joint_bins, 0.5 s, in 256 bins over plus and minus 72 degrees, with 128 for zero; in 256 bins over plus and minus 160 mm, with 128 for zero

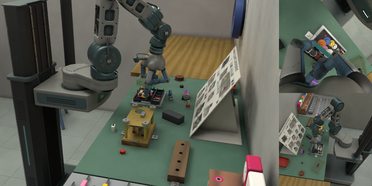R joints 25 -63 -2 138 -9 52 -47, 360 91 73, -16 0 -99, -3 100 0, 82, tips 0 -51 158, -23 0 98, 0 51 158, -21 0 124. Torso joints 534. Base. Camera 650 -1205 617, -23 89 -40, 97 26 2

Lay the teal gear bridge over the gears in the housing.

128 128 127 128 128 129 128 186 128 108 126 128 128 128 128 146 128 128 128 128 128 128 128 128
